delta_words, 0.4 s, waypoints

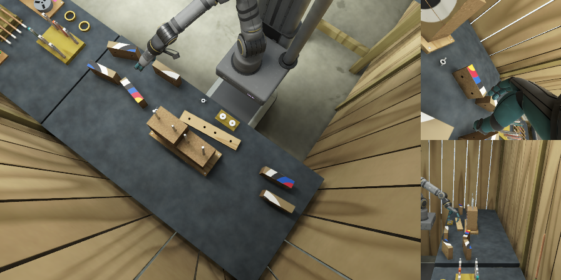R -269 1102 548, -22 94 26, -76 0 -65, 55, tips 12 5 105, 18 72 106, 3 73 105. Base. Camera 1296, 0 98 19, 100 0 0

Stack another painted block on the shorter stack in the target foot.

R left 48 down 27 near 33 tipnear 16 ccw 1 tipright 16 open 1t500500500i500500500m500500500 B500500500
